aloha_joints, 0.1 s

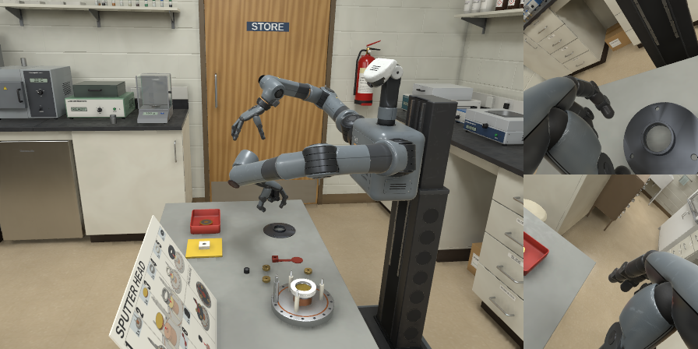R joints 72 101 -50 111 -88 71 -147, 521 -272 290, 0 -1 -100, 100 0 0, 96, tips 17 -13 122, 29 106 123, 6 107 125, -18 107 121. L joints 89 43 -98 81 -40 76 71, 453 -5 82, -1 -1 -100, 86 51 -1, 38, tips 17 -9 115, 27 -84 117, 6 -44 75, -13 -41 67. Torso joints 557. Base. Camera 636 1342 681, -10 -94 -33, -99 10 2
[1.558, 0.745, -1.704, 1.407, -0.700, 1.333, 1.237, 0.40, 0.017, -0.009, 0.115, 0.027, -0.084, 0.117, 0.006, -0.044, 0.075, -0.013, -0.041, 0.067, 1.261, 1.759, -0.878, 1.929, -1.543, 1.242, -2.567, 1.00, 0.017, -0.013, 0.122, 0.029, 0.106, 0.123, 0.006, 0.107, 0.125, -0.018, 0.107, 0.121, 0.557, 0.000, 0.000, 0.000]

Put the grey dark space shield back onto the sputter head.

[1.531, 0.763, -1.715, 1.438, -0.721, 1.303, 1.228, 0.40, 0.017, -0.009, 0.115, 0.027, -0.084, 0.117, 0.006, -0.044, 0.075, -0.013, -0.040, 0.067, 1.262, 1.758, -0.878, 1.929, -1.544, 1.243, -2.566, 1.00, 0.017, -0.013, 0.122, 0.029, 0.106, 0.124, 0.006, 0.107, 0.125, -0.018, 0.107, 0.121, 0.557, 0.000, 0.000, 0.000]
